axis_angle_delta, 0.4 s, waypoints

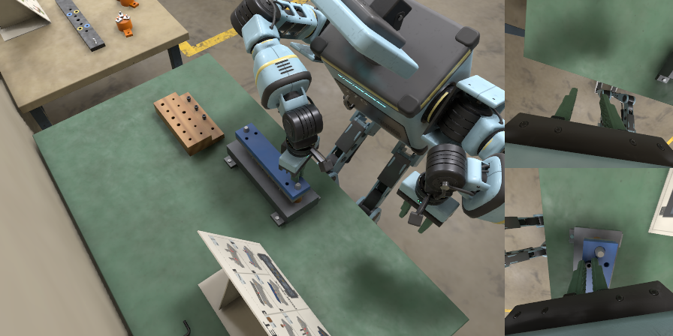R 459 46 127, -1 0 -100, 98 22 -1, 11. L 371 333 173, 0 1 -100, 0 -100 -1, 42. Base. Camera 916 437 1028, -35 -44 -82, -76 65 -3

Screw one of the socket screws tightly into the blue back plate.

right position: -0.1 0.0 0.2; rotation: 0.00 0.00 1.00 45.6; gripper: 2.6
base: 0.0 0.0 0.0
